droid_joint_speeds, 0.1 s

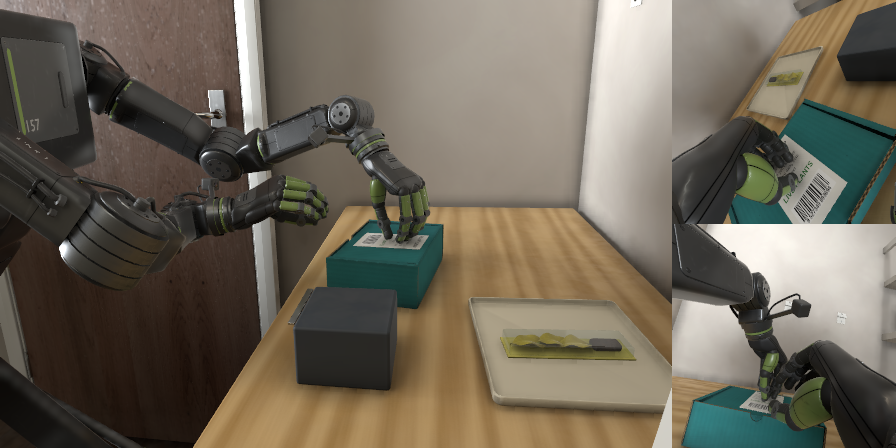R joints 53 9 -101 99 -45 -97 122, 494 65 122, 86 25 -44, 51 -33 80, 22, tips 15 28 125, 21 65 126, 4 65 125, -13 66 121, -28 68 109. L joints 54 9 -34 66 45 -72 -17, 628 50 84, 2 -2 -100, -71 70 -3, 13, tips 15 -33 124, 21 -61 126, 4 -61 125, -13 -61 121, -28 -63 109. Torso joints 373. Base. Camera 551 -797 347, -3 96 -28, 100 2 -3

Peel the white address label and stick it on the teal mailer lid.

[0.00, 0.00, -0.01, 0.02, -0.01, -0.02, -0.01, 0.77, 0.000, 0.000, 0.000, 0.000, 0.000, 0.000, 0.000, 0.000, 0.000, 0.000, 0.000, 0.000, 0.000, 0.000, 0.000, 0.03, 0.03, 0.01, 0.16, 0.00, -0.14, 0.10, 0.86, 0.000, 0.000, 0.000, 0.000, 0.000, 0.000, 0.000, 0.000, 0.000, 0.000, 0.000, 0.000, 0.000, 0.000, 0.000, 0.000, 0.000, 0.000, 0.00]
